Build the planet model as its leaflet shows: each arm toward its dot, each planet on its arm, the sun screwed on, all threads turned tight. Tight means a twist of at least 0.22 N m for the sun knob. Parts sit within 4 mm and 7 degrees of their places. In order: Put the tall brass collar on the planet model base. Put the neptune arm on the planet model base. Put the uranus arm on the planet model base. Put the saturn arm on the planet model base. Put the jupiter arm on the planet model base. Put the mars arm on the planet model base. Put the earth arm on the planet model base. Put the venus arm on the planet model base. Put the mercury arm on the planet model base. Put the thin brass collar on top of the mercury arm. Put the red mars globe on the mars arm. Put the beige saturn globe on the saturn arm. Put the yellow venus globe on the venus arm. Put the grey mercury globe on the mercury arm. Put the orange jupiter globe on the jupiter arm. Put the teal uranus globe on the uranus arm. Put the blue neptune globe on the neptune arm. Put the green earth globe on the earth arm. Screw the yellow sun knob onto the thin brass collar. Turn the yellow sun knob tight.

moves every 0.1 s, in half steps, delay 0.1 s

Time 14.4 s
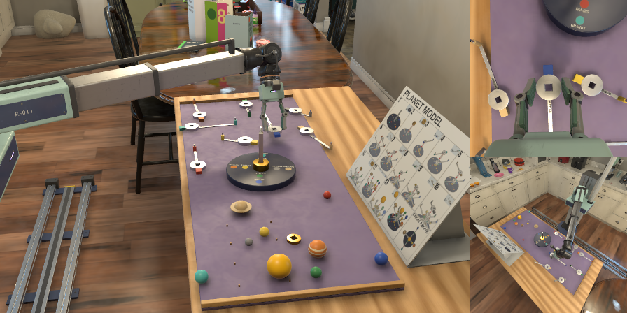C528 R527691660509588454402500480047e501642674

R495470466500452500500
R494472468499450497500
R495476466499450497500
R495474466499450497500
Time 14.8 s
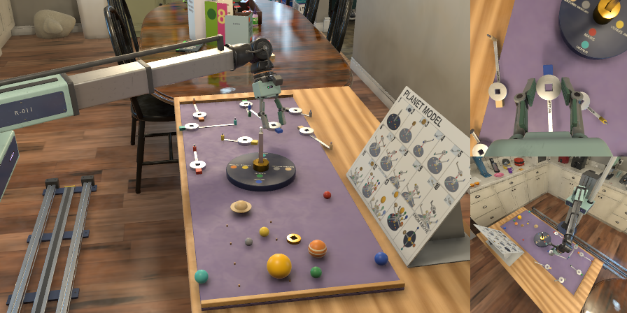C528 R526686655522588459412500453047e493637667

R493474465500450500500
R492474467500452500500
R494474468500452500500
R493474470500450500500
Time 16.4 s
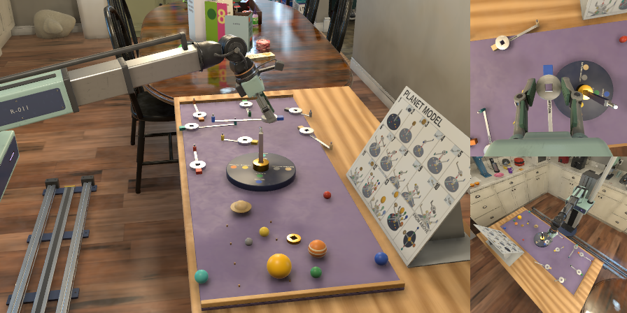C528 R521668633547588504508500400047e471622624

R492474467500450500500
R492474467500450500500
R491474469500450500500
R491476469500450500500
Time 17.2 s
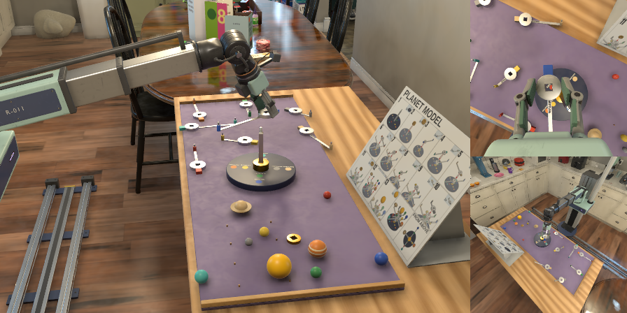C528 R518660622537588529561500421047e473615602

R492478467500450500500
R491484469500450500500
R490488468500450500500
R490494468500452500500
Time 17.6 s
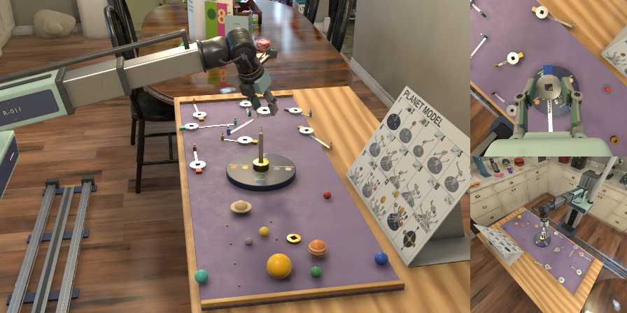C528 R517656616527588538582500442047e476611593

R491498466500452500500
R491502466500450500500
R491508466500450500500
R491514469500454500500
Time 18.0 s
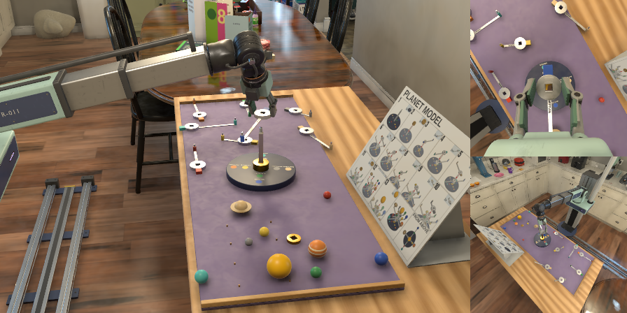C528 R515656611516588544595499468047e481611585

R493518474499462502500
R495516484499476502500
hold
R499502497500496500500
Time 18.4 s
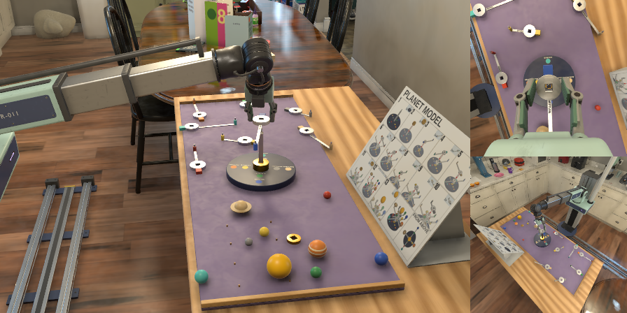C528 R514659607506588547599500488047e486613579

hold
hold
hold
R500512500
R500526500
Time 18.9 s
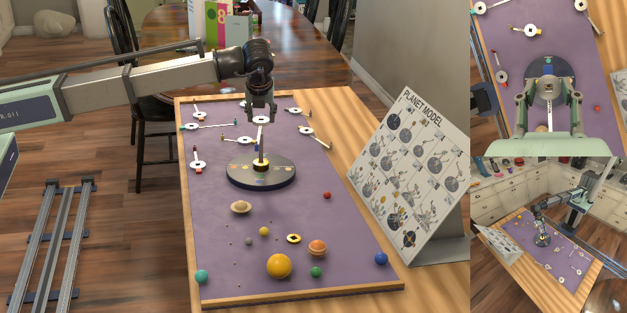C528 R514659607506588547599500489047e486613579

R500536500
R500536500
R500534500
R500536500
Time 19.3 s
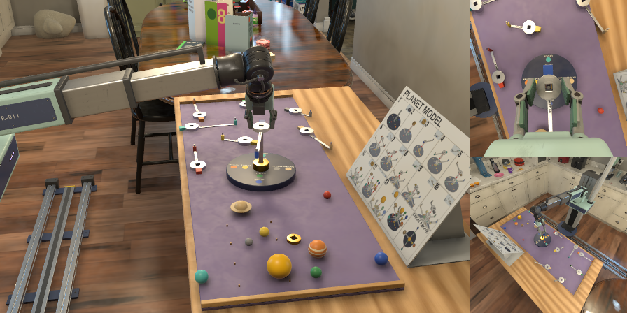C528 R514664607506588547599500489047e486617579

R500546500
R500560500
R500570500
R500574500
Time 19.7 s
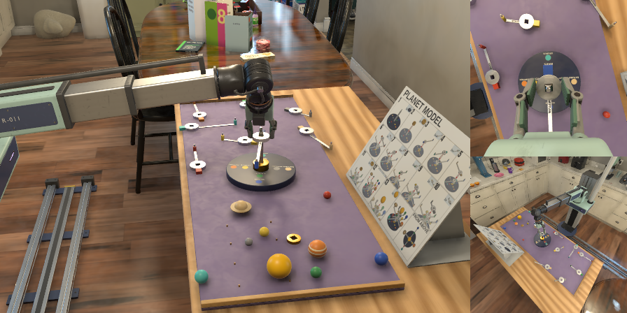C528 R514673607506588547599500488047e486624579

R500574500
R500572500
R500560500
R500544500
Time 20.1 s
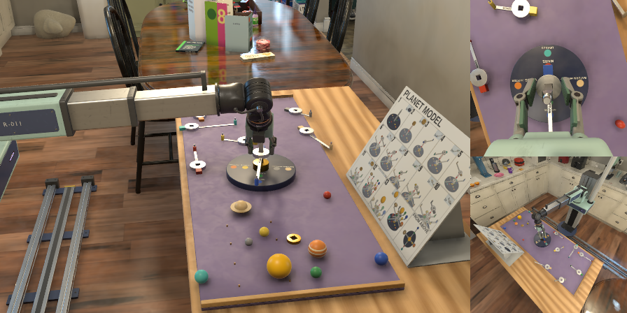C528 R514685607506588547599500488047e486635579

R500524500
hold
hold
hold
R500502500500500500515
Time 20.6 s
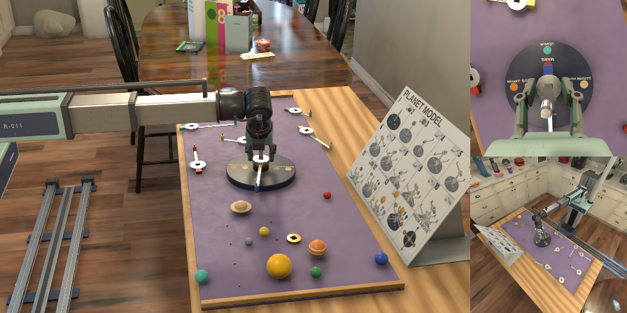C528 R514689607506588547599500489047e486640579

hold
hold
hold
hold
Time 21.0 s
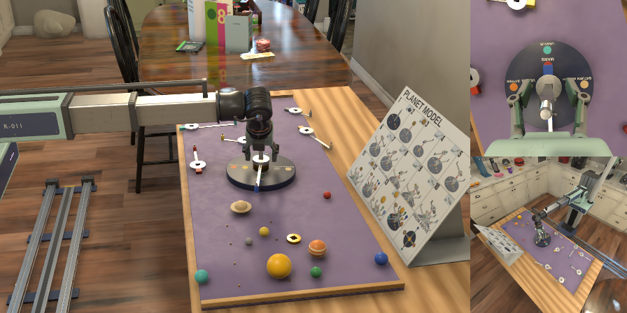C528 R514690607506588547599500489062e486640579

hold
R500466500
R498428504
R493390510500504500500
R485374521499510502500
R474378538500518500500
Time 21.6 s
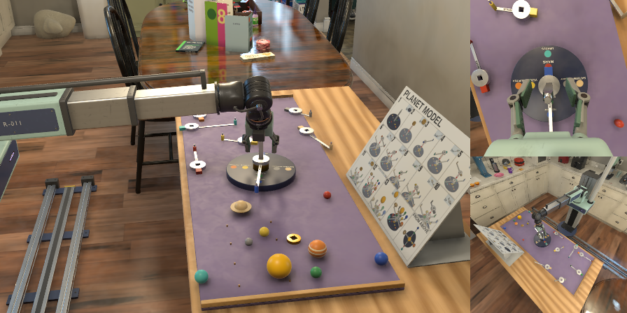C528 R514680607506588547599500488062e485632579

R459394558500526500500
R444442579500536500500
R433490596500544500500
R425528606500548500500
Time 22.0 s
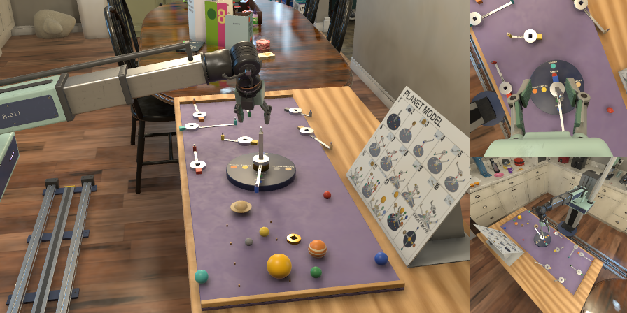C528 R508662615512589545597500475062e477616587

R424542609502550501500
R424544609503550499500
R424546609501550498500
R424546609500550500500
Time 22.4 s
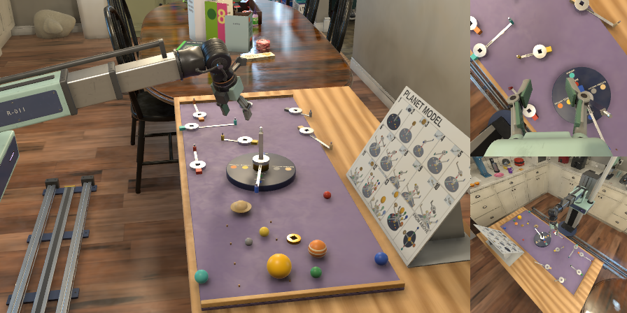C528 R496668633524589540586500448062e458621605

R424544609500552500500
R425544607500552500500
R422544608501552498500
R422544608503550499500
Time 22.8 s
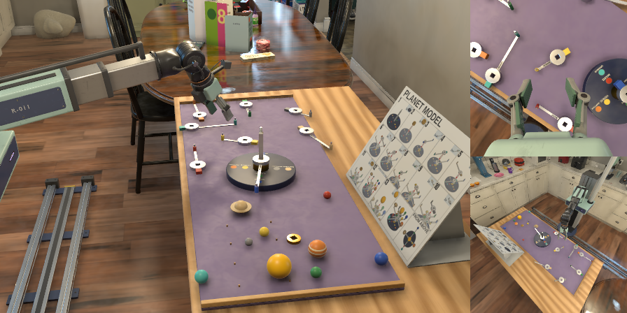C528 R483675652535589531567500425062e440628624

R422544608503550499500
R424546609502550501500
R425544607500550500500
R430540597500546500500
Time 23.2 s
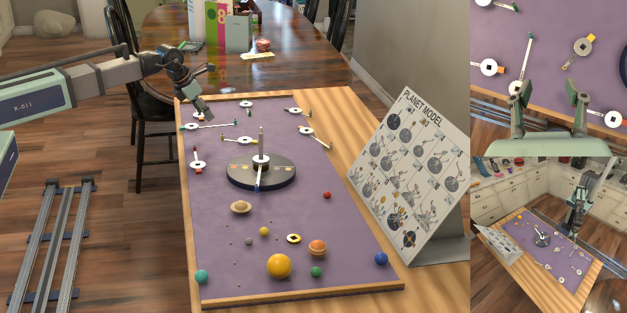C528 R470683670543588520542500409062e425634645

R439536583500540500500
R461522554502526501500
R479512527
hold
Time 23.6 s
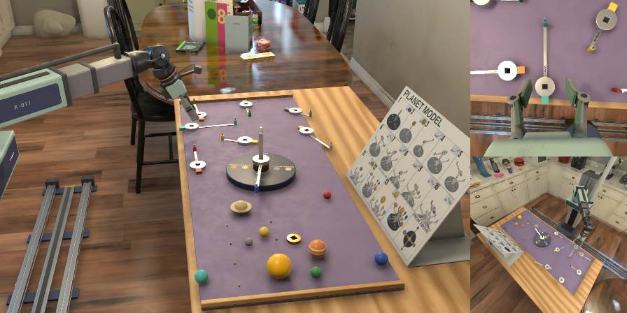C528 R460689685547588509519500402062e415640663

hold
R499500502500500500500
hold
hold
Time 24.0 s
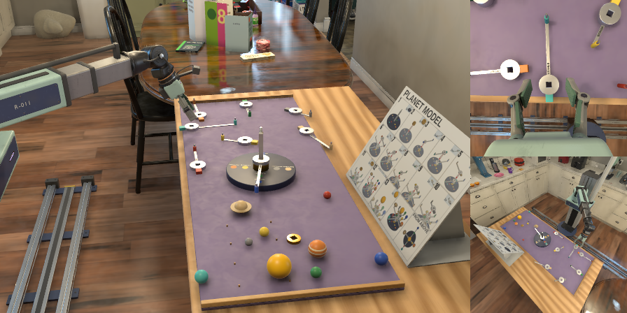C528 R459690686546588508518500402062e414640664

hold
R500528500
R500554500500500500492
R500562500
R500550500
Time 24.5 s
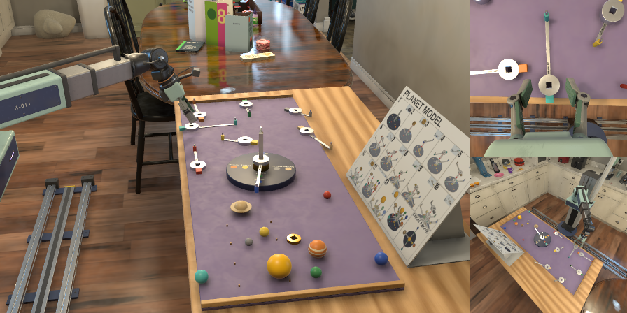C528 R459693686546588508518500402062e414643664

hold
R500512500
hold
R500502500500500500494
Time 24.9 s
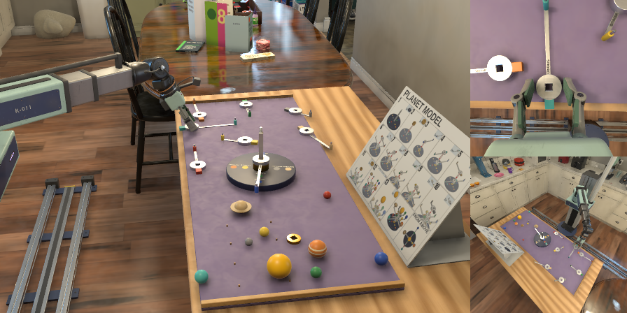C528 R459699686547588508518500402054e414648664

hold
R500500500500500500460
R500500500500500500490
R500500500500500500490
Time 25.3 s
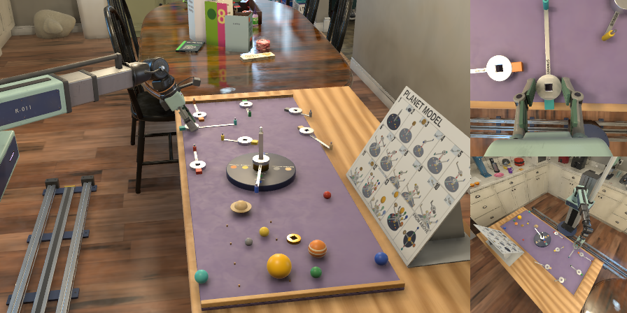C528 R459700686547588508518500402047e414648664

R500500500500500500490
hold
hold
hold
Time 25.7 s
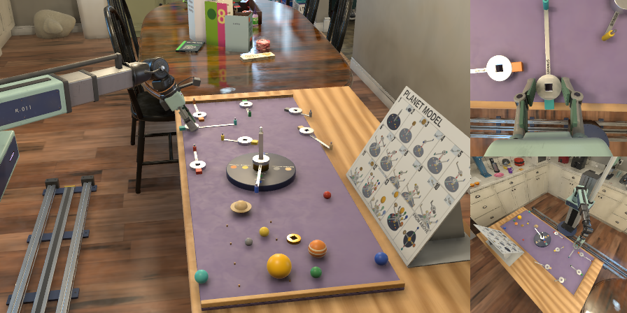C528 R459700686547588508518500402047e414648664

hold
R505468494500498500500
R511438483500494500500
R532422456500480500500
R551426427500466500500
R569438405500456500500
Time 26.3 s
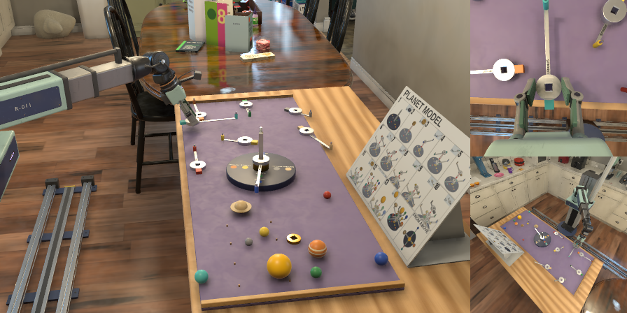C528 R460692683546588510521500402047e416642661

R574444396500452500500
R575448394500450500500
R575448394500450500500
R575448394501450498500
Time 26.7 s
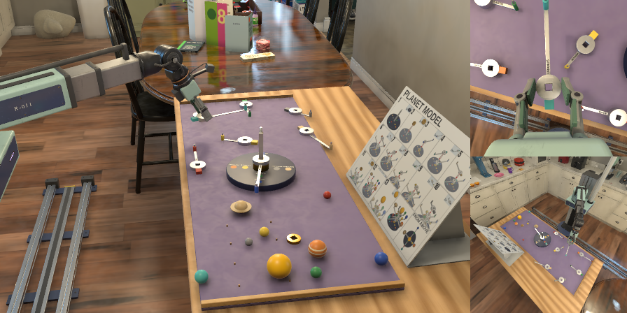C528 R472682667541588522546500411047e428633641

R575448394499450497500
R575450393499450497500
R575450393498450499500
R575450393500450500500
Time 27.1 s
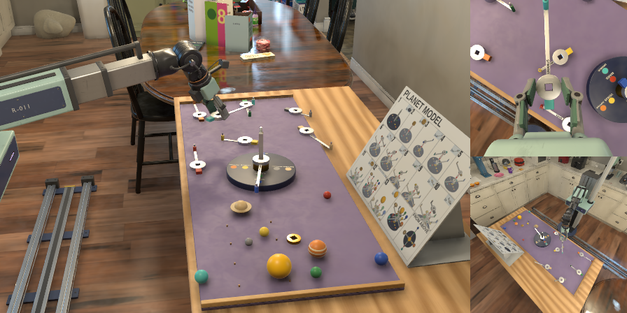C528 R485673649534588533570500429047e442626621

R575450394500450500500
R575448394500450500500
R575450394500450500500
R574454392500450500500
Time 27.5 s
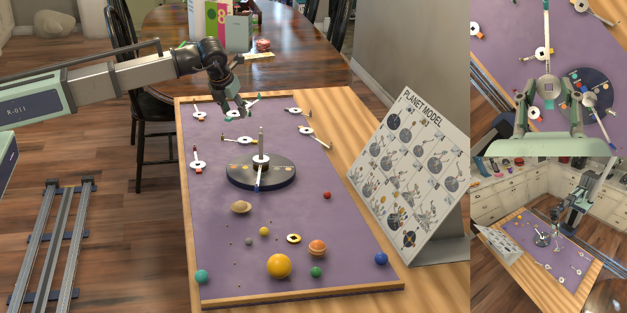C528 R497665631523588541588500452047e460619602

R573460393500452500500
R566480401500456500500
R558498417500462500500
R537508445500474500500
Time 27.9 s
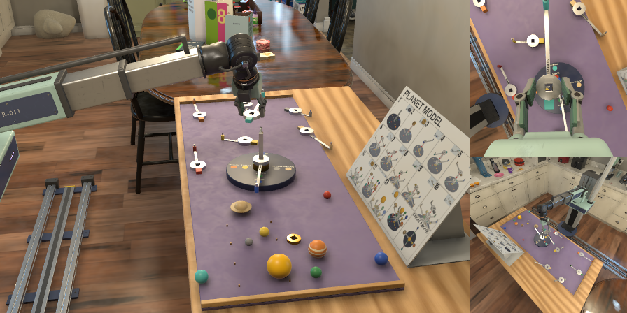C528 R509658613510588546598500478047e479612585

hold
R505502491
hold
hold
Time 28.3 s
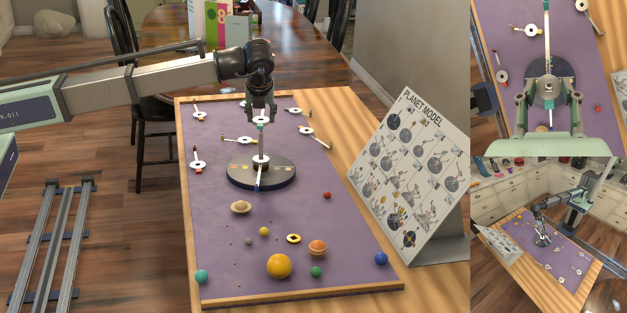C528 R514659606505588547599500489047e487613578

R500512500
R500526500
R500536500
R500538500
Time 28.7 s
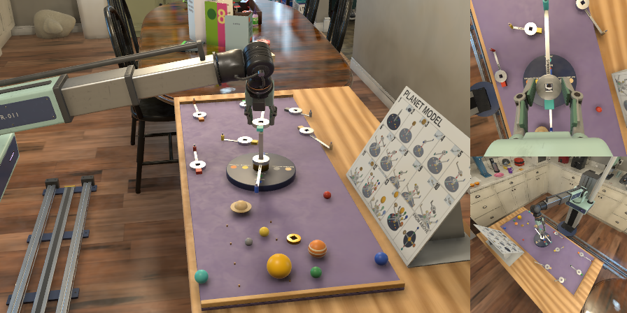C528 R514662606505588547599500489047e486615578

R500536500
R500536500
R500552500
R500572500
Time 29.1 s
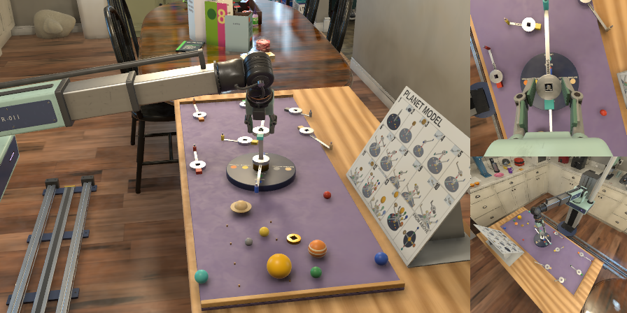C528 R514668606505588547599500489047e486620578

R500590500
R500592500
R500574500
R500550500
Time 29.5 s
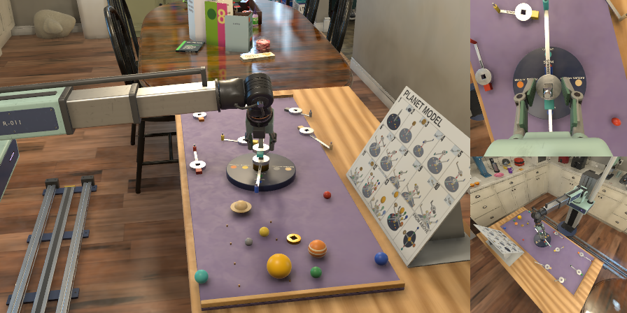C528 R514682606505588547599500489047e486632578

R500526500
hold
hold
hold
R498502499500500500515
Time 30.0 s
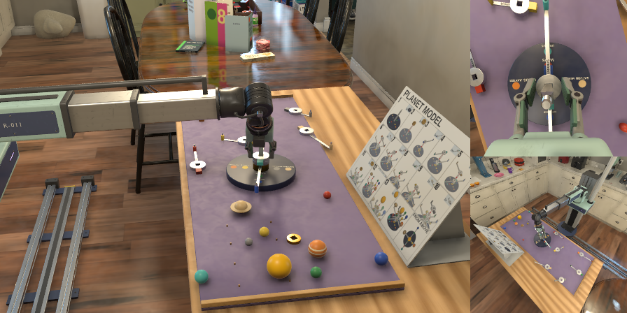C528 R514687606505588547599500489047e486638578

hold
hold
hold
hold
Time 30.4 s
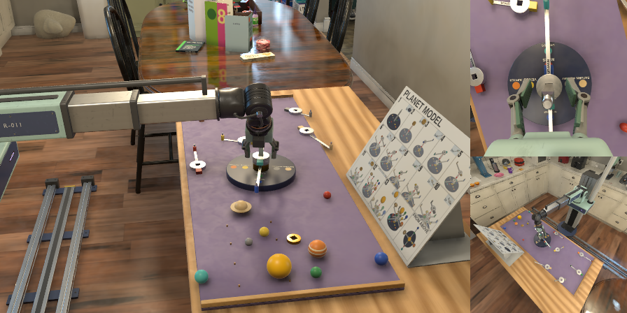C528 R514687606505588547599500489062e486638578

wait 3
R502470501
R504440505500498500500
R515412523496494500500
R527408548491488500500
R544434577484482501500
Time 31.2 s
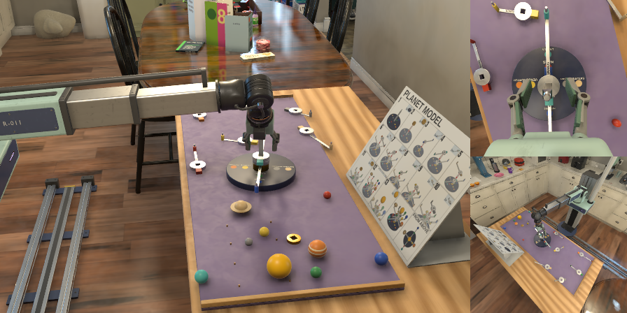C528 R514679607505588547600500490062e487631579

R556466596479476501500
R562502606478474500500
R565526610478472500500
R564538607477472497500
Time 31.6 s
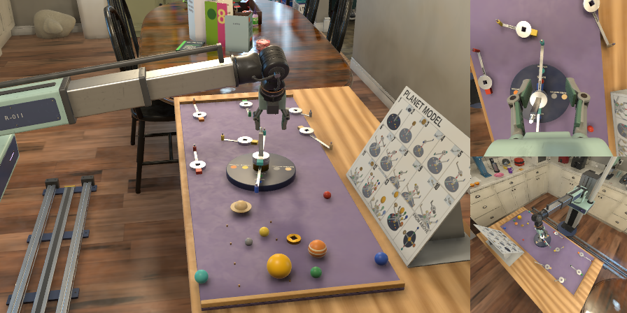C528 R523671621499593537600500502062e499621597

R566540608477472497500
R566540608478474495500
R565540610478474495500
R563542609479474493500
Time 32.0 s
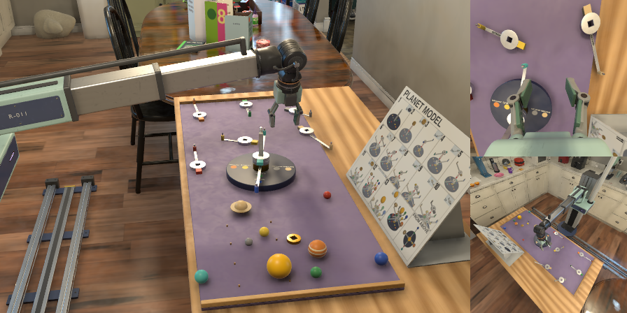C528 R534678639495597524598500519062e512625620

R563542609479472493500
R566540608480472492500
R564540607480474492500
R560536598480476490500
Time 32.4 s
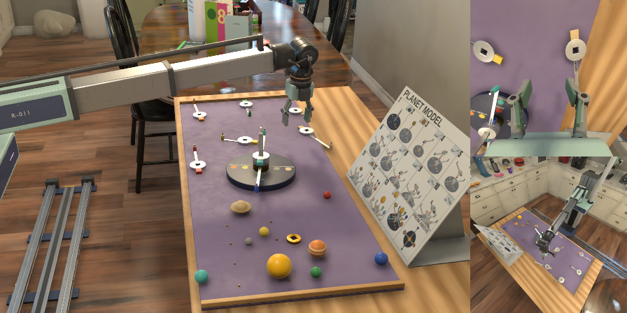C528 R545685658496599511594500534062e524630643

R549530584484480492500
R532520555489486495500
hold
hold
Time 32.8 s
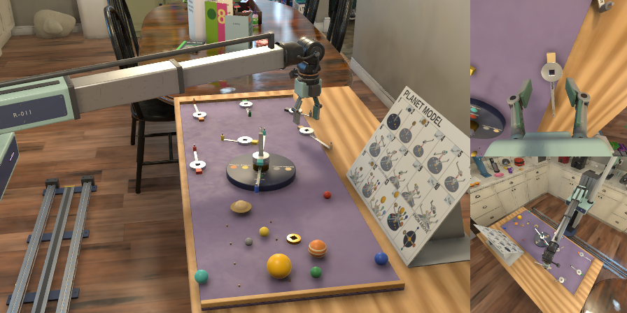C528 R554690672499600501589500545062e531634662

hold
hold
R500528500
R498552499500500500492
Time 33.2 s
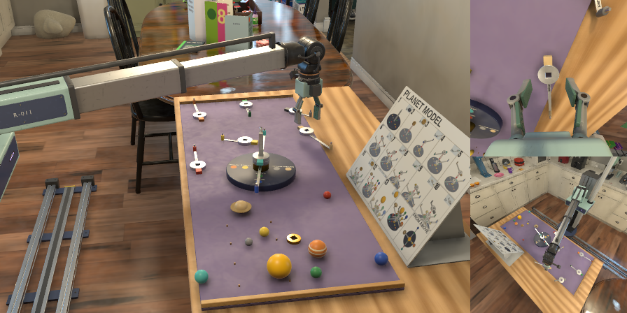C528 R554691673500600500589500546062e531635663

R498562499
R498550499
R500526500
R500512500
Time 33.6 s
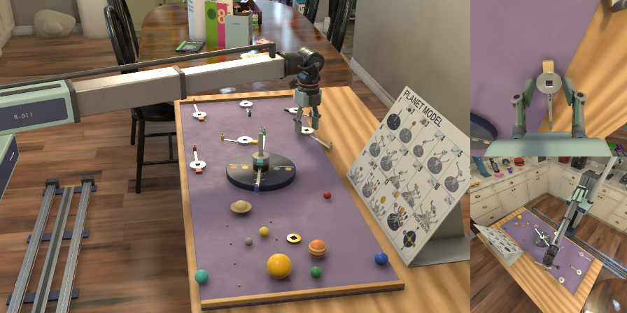C528 R554699673500600500589500546054e531642663

hold
R500502500500500500494
hold
R500500500500500500460
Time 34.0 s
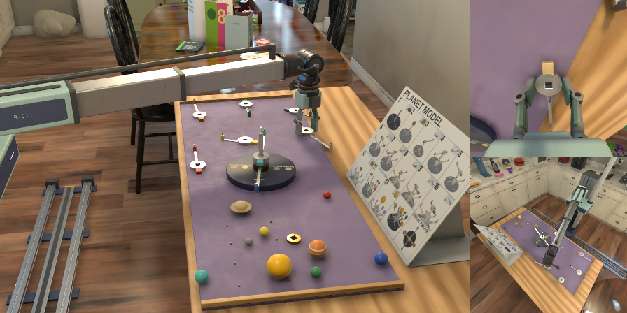C528 R554700673500600500589500546048e531643663

R500500500500500500460
R500500500500500500490
R500500500500500500490
R500500500500500500490
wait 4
R497472496500498500500
R493442487500496500500
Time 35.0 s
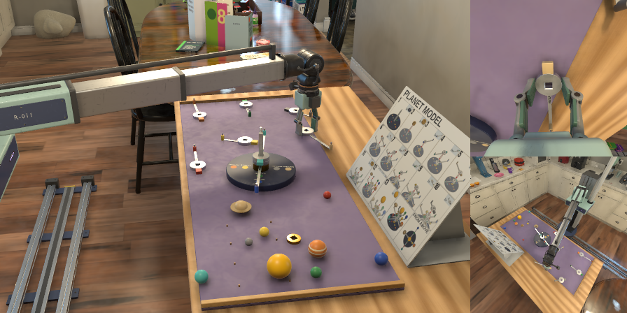C528 R554700673500600500589500546047e531643663

R477420461500484500500
R461418435500474500500
R448426413500464500500
R442434403500460500500
